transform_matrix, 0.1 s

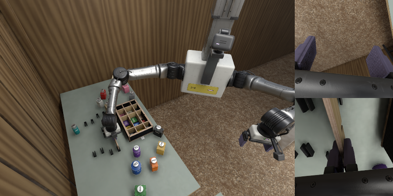R 516 -536 60, 1 0 -100, -66 75 -1, 5. L 552 192 334, 0 0 -100, 0 -100 0, 94. Camera 1001 -194 961, -70 -16 -70, -23 97 0
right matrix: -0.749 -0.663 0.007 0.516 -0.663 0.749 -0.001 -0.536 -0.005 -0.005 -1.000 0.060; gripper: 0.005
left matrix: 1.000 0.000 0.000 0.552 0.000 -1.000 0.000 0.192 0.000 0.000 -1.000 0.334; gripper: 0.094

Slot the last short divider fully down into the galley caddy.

right matrix: -0.675 -0.738 0.000 0.514 -0.738 0.675 -0.004 -0.536 0.003 -0.003 -1.000 0.085; gripper: 0.000
left matrix: 1.000 -0.001 0.000 0.552 -0.001 -1.000 0.000 0.191 0.000 0.000 -1.000 0.334
